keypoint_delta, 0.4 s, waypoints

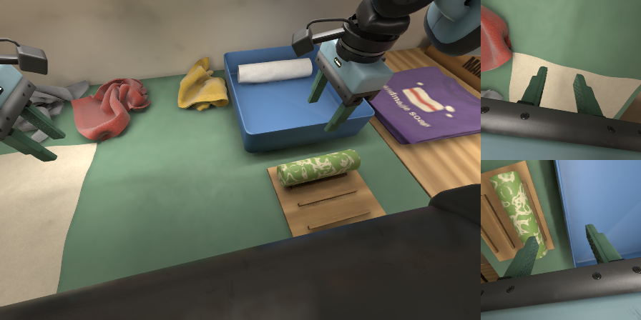R 167 255 277, -1 100 6, -24 -7 97, 70. L -341 257 196, -1 100 0, 20 1 -98, 40. Base. Head -12 58. Camera 392, 0 85 53, 100 0 0

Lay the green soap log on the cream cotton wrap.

R509515451502495488502505488 L500500501 E500500
